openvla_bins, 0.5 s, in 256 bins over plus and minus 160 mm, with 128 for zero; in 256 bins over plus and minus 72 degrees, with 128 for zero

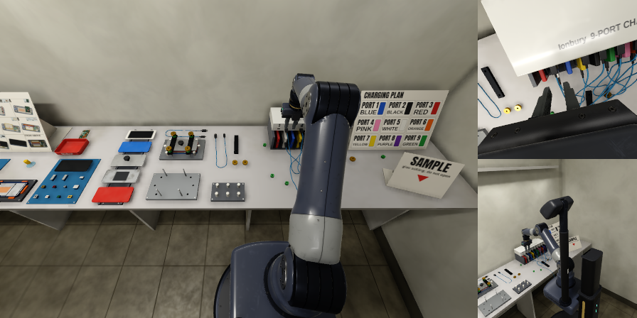R 242 -156 873, 1 56 83, 100 0 -1, 26. Base. Head 0 52. Camera 1541, 0 -61 -79

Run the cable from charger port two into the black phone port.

145 164 98 122 166 157 102 128 128 128 128 128
